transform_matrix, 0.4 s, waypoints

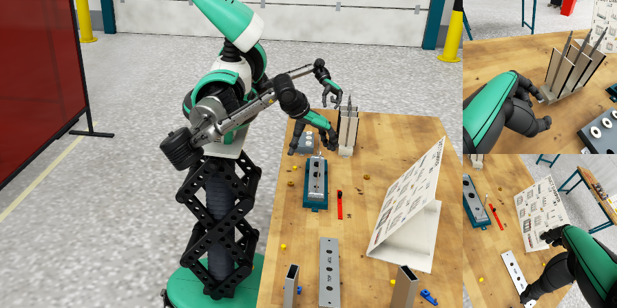R 313 -429 382, -2 0 -100, 82 57 -2, 96, tips 15 -12 123, 21 106 124, 4 106 125, -13 107 122, -28 104 102. L 393 489 126, -14 -67 -72, -98 20 1, 19, tips 15 -23 124, 16 -71 125, 6 -43 74, -10 -40 66, -22 -39 60. Base. Camera 310 -1621 1012, -16 86 -49, 98 18 0
right matrix: -0.574 0.819 -0.017 0.313 0.819 0.574 -0.005 -0.429 0.006 -0.017 -1.000 0.382; gripper: 0.096; thumb: 0.015 -0.012 0.123; index: 0.021 0.106 0.124; middle: 0.004 0.106 0.125; ring: -0.013 0.107 0.122; little: -0.028 0.104 0.102
left matrix: -0.141 -0.979 -0.144 0.393 -0.710 0.202 -0.675 0.489 0.690 0.007 -0.724 0.126; gripper: 0.019; thumb: 0.015 -0.023 0.124; index: 0.016 -0.071 0.125; middle: 0.006 -0.043 0.074; ring: -0.010 -0.040 0.066; little: -0.022 -0.039 0.060
base: 0.000 0.000 0.000

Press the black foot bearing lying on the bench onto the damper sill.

right matrix: -0.574 0.818 -0.018 0.313 0.819 0.574 -0.005 -0.429 0.006 -0.017 -1.000 0.382
left matrix: -0.139 -0.979 -0.150 0.394 -0.687 0.205 -0.697 0.507 0.713 0.006 -0.701 0.058; index: 0.015 -0.071 0.125; little: -0.021 -0.039 0.060
